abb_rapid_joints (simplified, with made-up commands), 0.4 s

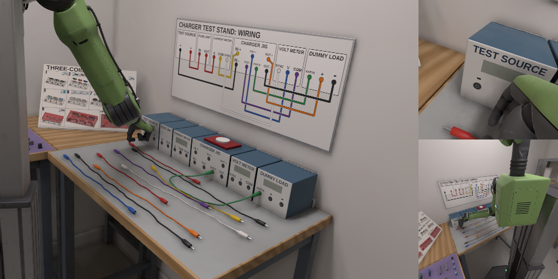R joints -2 30 84 -53 79, 480 -426 29, 29 15 -95, 44 -90 0, 6, tips 18 31 106, 18 62 108, 6 43 74, -10 40 66. Torso joints 873. Base. Camera -970 -275 536, 91 -29 -31, -27 -96 11
MoveAbsJ [-2.3,29.8,84.3,-52.5,79.4], v10, fine, tool0;
g_MoveTo 6.4;
Set_thumb [17.5,31.4,106.3];
Set_index [17.9,62.2,107.5];
Set_middle [6.1,43.5,74.0];
Set_ring [-10.1,40.1,66.1];
Set_torso [872.6];
Set_base [0.0,0.0,0.0];

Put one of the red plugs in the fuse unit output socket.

MoveAbsJ [1.0,27.3,77.3,-48.7,76.8], v80, fine, tool0;
Set_thumb [17.6,31.3,106.3];
Set_index [17.8,61.8,107.4];
Set_middle [5.8,43.5,73.4];
Set_ring [-10.1,40.0,66.2];
